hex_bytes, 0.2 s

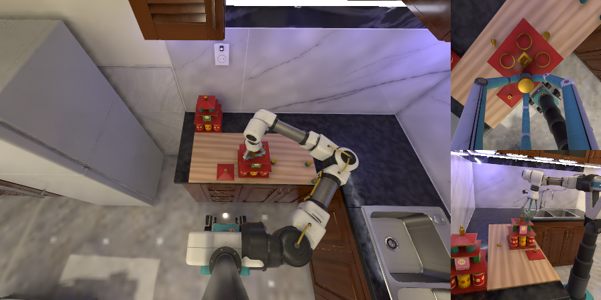R 152 885 430, 11 99 11, 22 9 -97, 29, tips 0 -20 199, 17 10 199, -19 11 199. Base. Camera 1134, 0 89 46, 100 0 0

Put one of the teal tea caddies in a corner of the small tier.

8067FD853800800800EC3800800800800800800800800800800800800
